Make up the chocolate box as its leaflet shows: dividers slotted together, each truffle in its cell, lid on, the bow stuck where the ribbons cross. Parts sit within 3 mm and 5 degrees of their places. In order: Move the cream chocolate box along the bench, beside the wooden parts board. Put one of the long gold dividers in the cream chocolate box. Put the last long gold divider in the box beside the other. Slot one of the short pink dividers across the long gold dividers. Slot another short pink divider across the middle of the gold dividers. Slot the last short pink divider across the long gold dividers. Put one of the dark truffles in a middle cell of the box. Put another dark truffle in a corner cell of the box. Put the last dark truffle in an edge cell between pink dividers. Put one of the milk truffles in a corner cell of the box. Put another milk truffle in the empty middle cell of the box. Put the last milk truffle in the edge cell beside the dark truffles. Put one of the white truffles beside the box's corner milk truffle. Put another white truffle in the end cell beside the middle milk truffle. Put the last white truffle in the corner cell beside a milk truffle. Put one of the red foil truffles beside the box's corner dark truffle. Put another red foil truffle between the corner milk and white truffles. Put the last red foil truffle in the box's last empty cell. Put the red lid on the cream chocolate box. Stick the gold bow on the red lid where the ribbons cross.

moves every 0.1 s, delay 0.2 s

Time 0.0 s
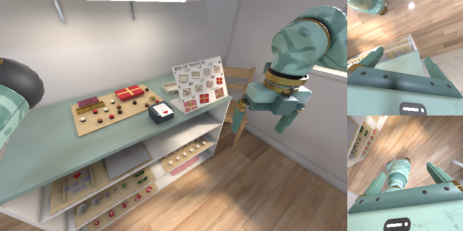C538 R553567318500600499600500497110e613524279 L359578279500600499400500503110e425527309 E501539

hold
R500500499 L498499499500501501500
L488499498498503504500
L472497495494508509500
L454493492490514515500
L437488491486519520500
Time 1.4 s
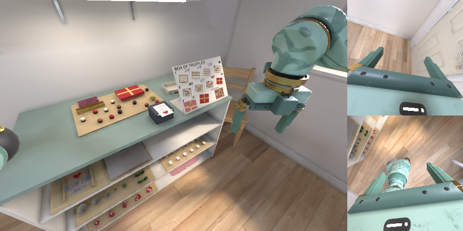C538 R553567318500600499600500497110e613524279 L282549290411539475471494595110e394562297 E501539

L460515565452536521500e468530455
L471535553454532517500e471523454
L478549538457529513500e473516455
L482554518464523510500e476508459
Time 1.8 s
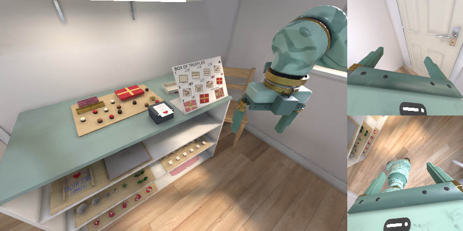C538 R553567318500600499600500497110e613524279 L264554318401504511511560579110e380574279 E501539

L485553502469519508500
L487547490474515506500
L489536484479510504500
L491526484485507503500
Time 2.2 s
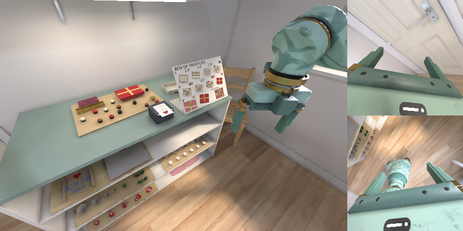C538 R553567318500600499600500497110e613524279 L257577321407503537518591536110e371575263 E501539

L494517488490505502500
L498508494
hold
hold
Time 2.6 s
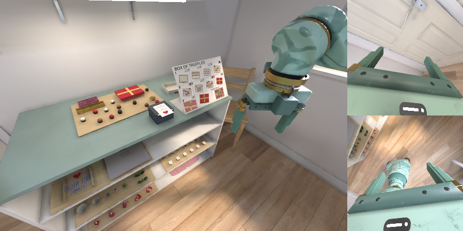C538 R553567318500600499600500497110e613524279 L255585316410506543516597520110e368574258 E501539

hold
L500499501499500500500
L503498507497502502500
L509495518494506506500
L516492532490511510500
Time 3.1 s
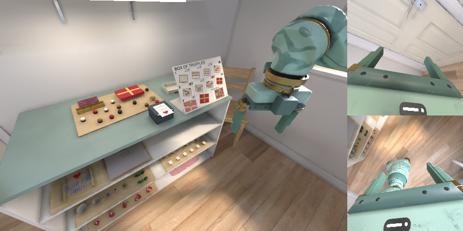C538 R553567318501600499600499497110e613524279 L255584316410507543516597519110e368573258 E501539

L523489545486515515500
L533487556482519520500
L545485567479523524500e505497514
L557485575477526529500e505495515
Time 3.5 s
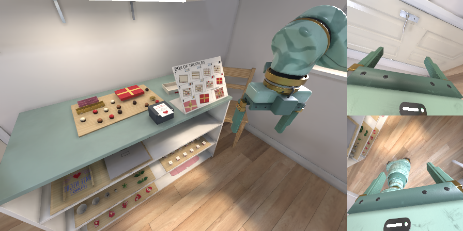C538 R553567318501600499600499497110e613524279 L263581332419500558500600500110e370573264 E501539

L570487577476530535500e507493519
L584490579475534540500e508492521
L595495574476536544500e509490522
L603502565477539547500e511487523
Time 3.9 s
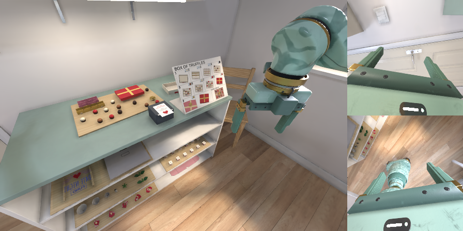C538 R553567318501600499600499497110e613524279 L291576365452494587448582477110e373571272 E501539

L609508552478542551500e511485523
L608516537480544553500e511483523
L601522520483546554500e512481523
L585527503485546552500e511480521
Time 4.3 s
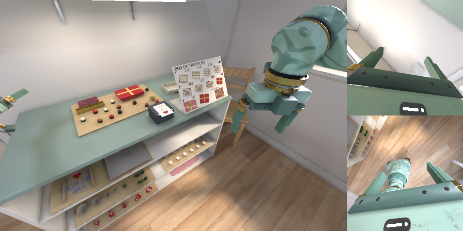C538 R553567318501600499600499497110e613524279 L337578391508512599402517506110e378565282 E501539

L570529490485547552500e512478520
L550528478485546549500e512477519
L531523470485544545500e511478517
L514518466485543541500e512477515
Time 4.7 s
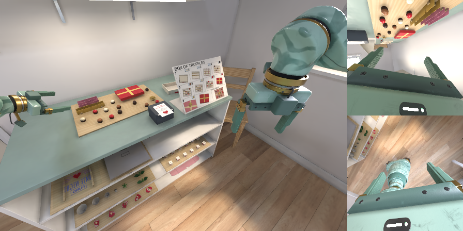C538 R553567318501600499600499497110e613524279 L370591391544554572441457568110e383557289 E501539

L498511465484539536500e512478513
L488503466484534533500e509480512
L483496469485529528500e508482509
L480492472486524523500e507484508
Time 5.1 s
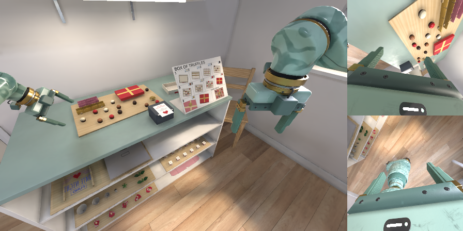C538 R553567318501600499600499497110e613524279 L374597377531590530519463591110e387548294 E501539

L481491477487519518500e507487506
L485490483489514513500
L489491488493510509500
L495495493496505505500
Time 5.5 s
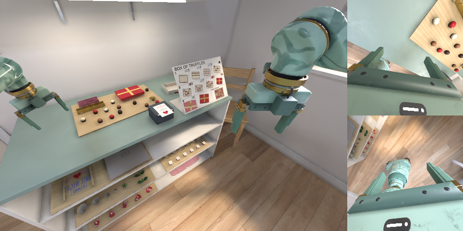C538 R553567318501600499600499497110e613524279 L366594366506600505556492582110e390542297 E501539

hold
L500500499
hold
hold
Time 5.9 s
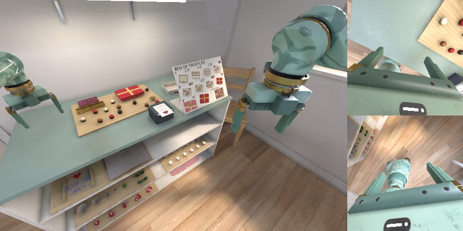C538 R553567318500600499600499497110e613524279 L363592364500600500562500578110e390542297 E501539

hold
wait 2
L500499499
hold
hold
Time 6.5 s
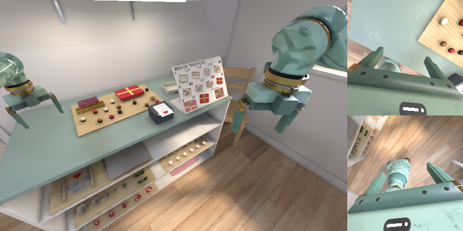C538 R553567318500600499600499497110e613524279 L363592364500600500562500579110e390542297 E501539

hold
R500501499 L500498500
R500505499e500502500 Le496502498
R500508500e501506501
R500511501e501510502 L500499499e491509496
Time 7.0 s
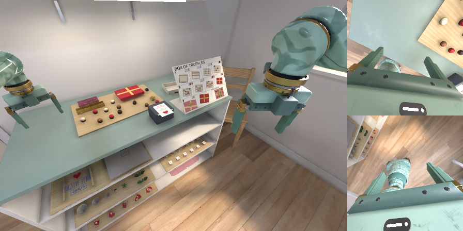C538 R553568318501600499600499497110e613523279 L363591364500600500562500579110e389541296 E501539

R500513500e501512503 Le490511496
R500516499e502516503 Le490512498
R500518500e502518504 L500498500e492512499
R500519500e502519505 Le493512499
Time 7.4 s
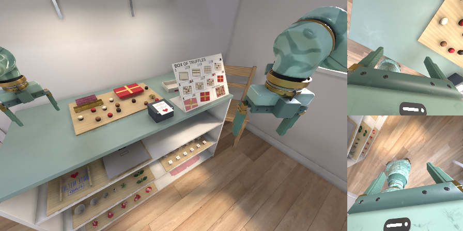C538 R553567315500600499600499497110e613522277 L363585361500600500562500579110e385539292 E501539

R500519499e502520505 L500498499e493512500
R500519499e502520505 Le494513500
R500519499e502520505 L500500499e495513501
R500516499e502518504 Le496511502
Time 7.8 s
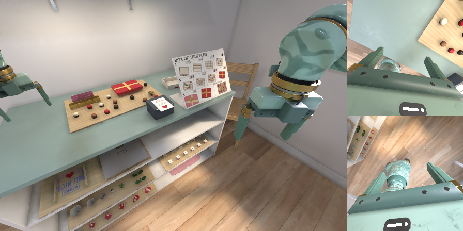C538 R553567311501600499600499497110e614522275 L363575356500600500562500579110e381535288 E501539

R501514499e502516504 Le497510502
R501511499e502513503
R500509499e501510503 L500501499e499506502
R500505499e500506502 Le499505501
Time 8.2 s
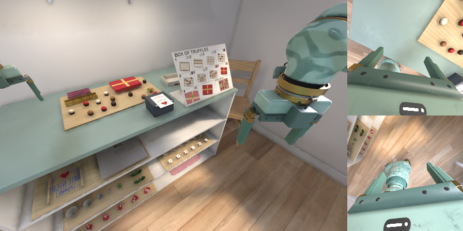C538 R553566307500600499600500497110e615522273 L363568353500600500562500579110e380533285 E501539

R500502499
L500500500
R500500499
hold
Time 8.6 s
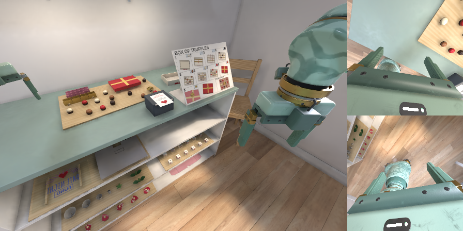C538 R553566306500600499600500497110e616522272 L363567352500600500562500579110e379532284 E501539

hold
hold
hold
B501500500
B503500499
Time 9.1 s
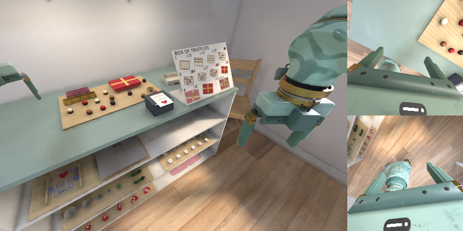C538 R553567306500600499600500497110e616522272 L363567352500600500562500579110e379532285 E501539

B504499499
B505499499
B506499499
B507499498
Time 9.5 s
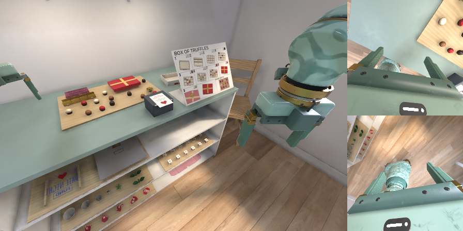C538 R553567306500600499600500497110e615523272 L363567352500600500562500579110e379532285 E501539

B508499498
B509499498
B510498497
B511498497
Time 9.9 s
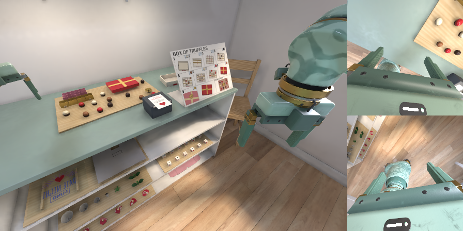C538 R553567306500600499600500497110e616523272 L363567352500600500562500579110e379532285 E501539

B512498497
B512498497
B513498497
B515498497
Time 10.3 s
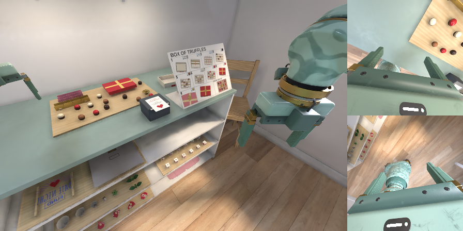C538 R553567306500600499600500497110e616522272 L363567352500600500562500579110e379532285 E501539

B516498496
B516498496
B517498496
B518497496
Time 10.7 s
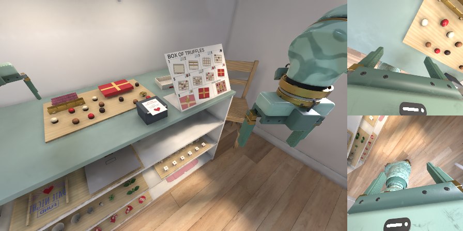C538 R553567306500600499600500497110e616522272 L363567352500600500562500579110e379532284 E501539

B518497495
B519497495
B520497495
B521497495
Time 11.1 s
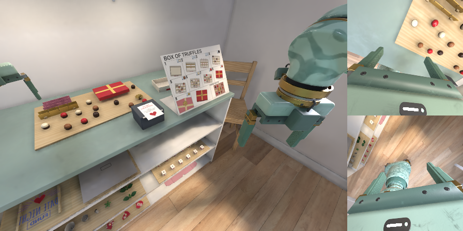C538 R553567306500600499600500497110e615523272 L363567352500600500562500579110e379532285 E501539

B521497495
B521497495
B522497495
B522497495
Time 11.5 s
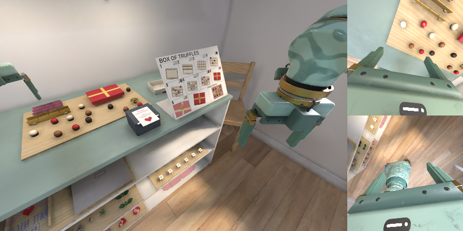C538 R553567306500600499600500497110e616523273 L363567352500600500562500579110e379532285 E501539

B523496494
B523496494
B523497495
B523497494
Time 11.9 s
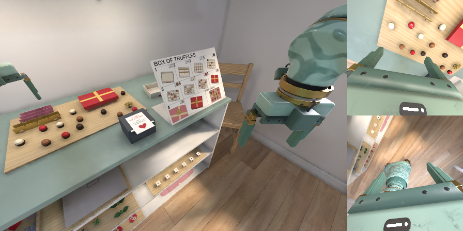C538 R553567306500600499600500497110e615522272 L363567352500600500562500579110e379532284 E501539

B523496494
B524496494
B524497494
B523497494
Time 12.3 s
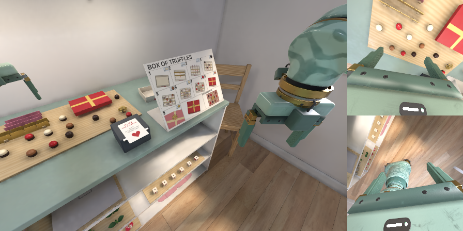C538 R553567306500600499600500497110e615523273 L363567352500600500562500579110e379532285 E501539

B523496495
B524496495
B524497494
B524497494
